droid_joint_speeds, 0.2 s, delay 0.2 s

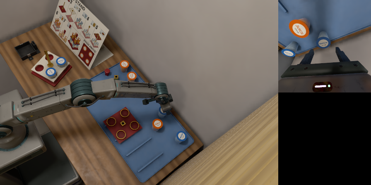R joints 16 66 -5 44 8 50 -7, 804 -236 117, 33 -8 -94, 25 97 1, 75. Torso joints 542. Base. Camera 262 -564 1330, 33 34 -88, 84 -52 12

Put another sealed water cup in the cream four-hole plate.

[0.01, 0.14, 0.01, -0.03, 0.00, -0.11, -0.01, 0.32, 0.000, 0.000, 0.000, 0.00]
